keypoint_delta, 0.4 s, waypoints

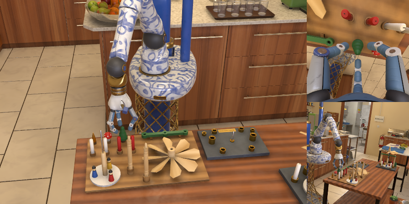R -126 818 1107, 4 99 -12, -98 7 19, 48, tips 0 -32 147, 28 17 147, -28 17 147. Base. Camera 901, 0 53 84, 100 0 0

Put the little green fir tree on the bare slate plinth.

R502532495481503513508498508t500508500i494496500m506496500 B500500500
